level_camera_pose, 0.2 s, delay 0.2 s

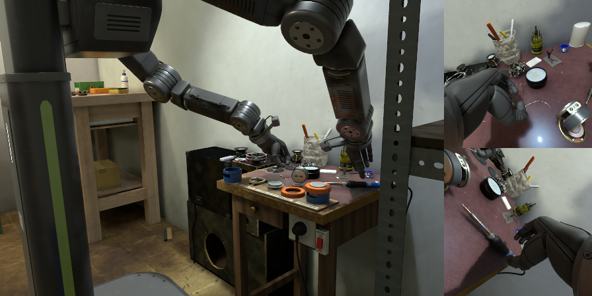R 352 248 890, 34 93 11, 16 -17 97, 34, tips 13 16 104, 18 63 105, 3 63 105, -10 63 102, -23 65 92. L 180 263 1010, 33 91 -25, -53 -4 -85, 10, tips 14 -24 91, 14 -55 92, 6 -37 62, -9 -34 55, -18 -33 50. Base. Camera 858, -1 19 98, 100 4 0
R588562473534593511516483597034t500500500i500500500m500500500r500500500l500500500 L545566503533591475447496415010t500500500i500500500m500500500r500500500l500500500 B500500500

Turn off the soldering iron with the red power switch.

R575556464540589524537461584036t500499500i500501500m500501500r500501500l500501500 L539558503539585465439495421032t499515501i498485501
